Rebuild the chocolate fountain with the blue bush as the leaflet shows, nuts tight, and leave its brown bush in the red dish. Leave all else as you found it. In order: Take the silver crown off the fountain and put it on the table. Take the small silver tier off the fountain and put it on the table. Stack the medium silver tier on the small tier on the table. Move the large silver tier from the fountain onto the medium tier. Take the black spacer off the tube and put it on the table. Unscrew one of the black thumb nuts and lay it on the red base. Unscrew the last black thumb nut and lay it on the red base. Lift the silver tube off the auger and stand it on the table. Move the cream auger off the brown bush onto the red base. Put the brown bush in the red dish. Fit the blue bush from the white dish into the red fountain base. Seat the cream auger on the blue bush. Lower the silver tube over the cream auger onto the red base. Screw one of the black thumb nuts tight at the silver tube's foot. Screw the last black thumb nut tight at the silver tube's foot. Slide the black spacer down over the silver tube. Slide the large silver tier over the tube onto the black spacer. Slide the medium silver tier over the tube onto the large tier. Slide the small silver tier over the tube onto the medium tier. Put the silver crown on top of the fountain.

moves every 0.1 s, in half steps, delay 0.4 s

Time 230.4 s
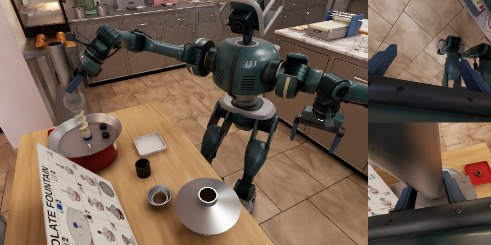C535 R400585424431564467456500590045e443574514 L604631399499600500417499556110e672600420

R503572500e493526510
R503568500
R503560500
R501542502
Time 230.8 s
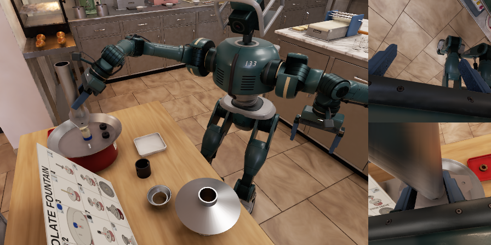C535 R400602424431564467456500590045e440580516 L604631399499600500417499556110e672600420

R500524500
R500508500
hold
R501496502
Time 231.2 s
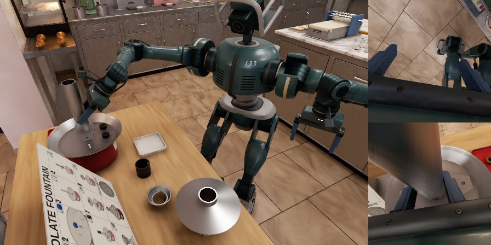C535 R400616424431564467456500590045e439585518 L603631399499600500417499556110e672600420

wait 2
R501502502
R501506502
R501510502
R501510502
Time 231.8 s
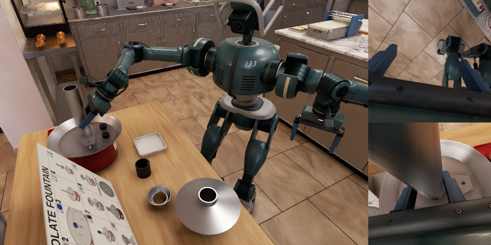C535 R400620424431564467456499590045e439587518 L604631399499600500417499556110e672600420

hold
R501510502502500499500
hold
hold
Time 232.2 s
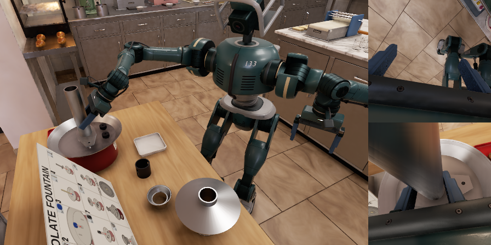C535 R400621425431564466456500590045e439587518 L604631399499600500417499556110e672600420

R500506500
R500504500
R500502500502502499500
R500502500502504499500
R499502498502500499500
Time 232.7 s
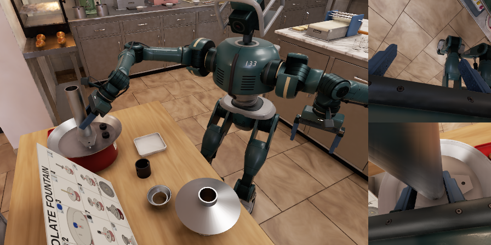C535 R400621425430563466456500590045e438587518 L604631399499600500417499556110e672600420

R500502497501496502500
R502502499501498502500
R503502500501502502500
R501502502502500499500
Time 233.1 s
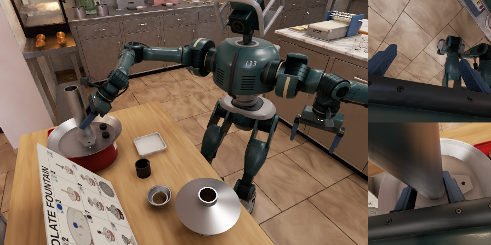C535 R400621425431564467457501590045e439587518 L604631399499600500417499556110e672600420

R501502502502496499500
R500502503502498499500
R500502503501504502500
R498502501501500502500
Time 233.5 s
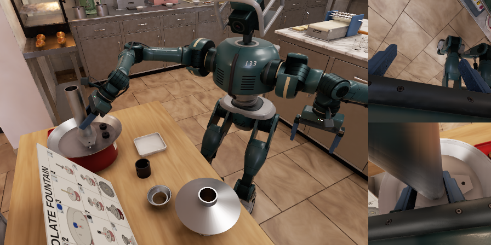C535 R400621425430564467457501590045e439587518 L604631399499600500417499556110e672600420

R497500500503496500500
R497502500503498500500
R499502498
hold
